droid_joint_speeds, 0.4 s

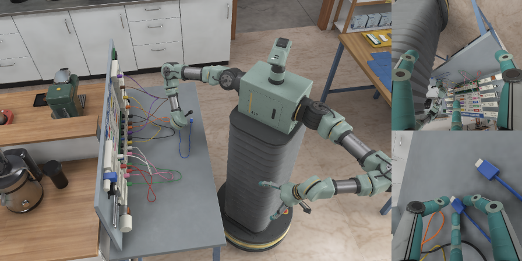R joints 25 80 -86 113 85 -106 40, 83 -561 19, -51 -49 -71, 51 49 -71, 30, tips 0 -24 146, 20 10 146, -21 10 146. L joints 96 71 -97 122 -88 76 52, 383 230 286, -2 -53 -85, 88 39 -27, 142, tips 0 82 147, 71 -41 147, -71 -41 147. Torso joints 482. Base. Camera 1109 422 1491, -52 -43 -74, -61 80 -4

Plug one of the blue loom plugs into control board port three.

[0.00, 0.00, 0.00, -0.01, -0.01, 0.01, -0.01, 0.88, 0.000, 0.028, 0.000, -0.023, -0.012, -0.001, 0.027, -0.014, 0.000, 0.00, 0.00, 0.00, 0.00, 0.00, 0.00, 0.00, 0.00, 0.000, 0.000, 0.000, 0.000, 0.000, 0.000, 0.000, 0.000, 0.000, 0.000, 0.000, 0.000, 0.000]
